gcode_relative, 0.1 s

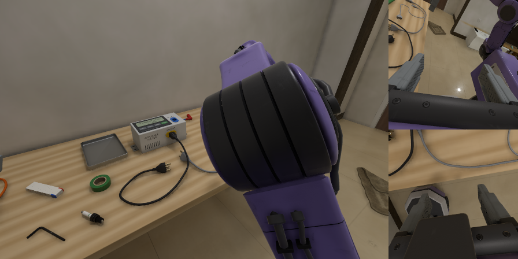R 470 -429 192, 15 -1 -99, -2 -100 0, 81. L 458 97 293, -27 -92 -28, -94 19 29, 94. Camera 125 -51 475, 72 -49 -49, -56 -83 0

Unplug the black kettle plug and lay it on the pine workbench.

T1 G91 G1 X21.4 Y5.7 Z-6.4 A-0.1 B-2.0 C-0.2 S78.0
